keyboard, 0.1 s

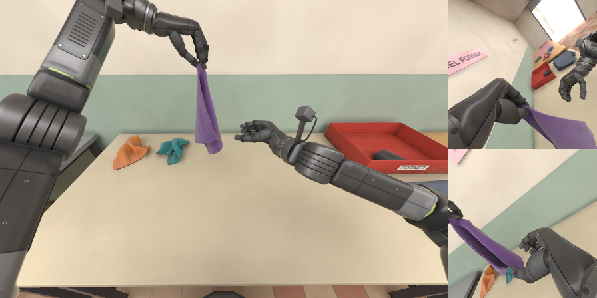R 56 255 391, -89 26 37, 38 0 93, 42, tips 15 18 125, 21 75 125, 4 76 126, -13 76 122, -27 78 109. L -65 84 478, 40 90 16, -89 43 -16, 0, tips 15 -40 124, 21 -51 126, 4 -49 125, -13 -47 121, -28 -49 109. Base. Head 0 34. Camera 540, 0 64 77, 100 0 0

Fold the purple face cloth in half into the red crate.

R> a2 w1 L> a1 f1 w1 e1
